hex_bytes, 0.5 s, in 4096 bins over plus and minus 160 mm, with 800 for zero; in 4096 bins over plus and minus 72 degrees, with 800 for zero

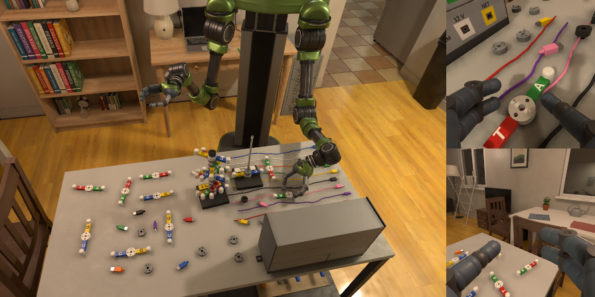R -294 739 988, -70 2 -71, -71 -14 69, 44, tips 0 -31 145, 12 30 146, -12 30 146. L 314 1041 764, -53 50 -69, -69 21 69, 44, tips 0 31 145, 12 -30 147, -12 -30 147. Base. Camera 1837, 2 72 70, 100 -2 0

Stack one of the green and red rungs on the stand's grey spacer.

8038077FB800800800A6A80080080080080080080080080078E81D83D800800800A5C800800800800800800800800800800800800
